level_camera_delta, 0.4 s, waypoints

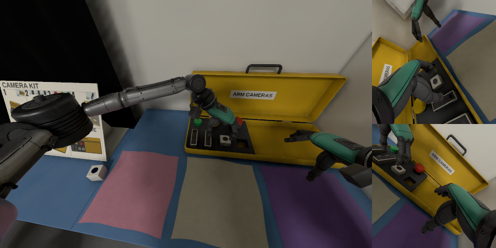R 331 340 204, -2 98 21, -2 -21 98, 96, tips 15 -12 123, 21 106 124, 4 106 125, -13 107 122, -28 104 102. L 119 356 315, 1 100 3, -98 1 19, 61, tips 15 -9 125, 24 -85 125, 7 -85 125, -10 -40 66, -21 -39 59. Base. Head 8 30. Camera 1208, -2 69 73, 100 3 0

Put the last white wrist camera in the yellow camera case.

Rt500500500i500500500r500500500 L359487451499489501501t500500500i500500500m500500500r500500500l500500500 B500500500 E500500
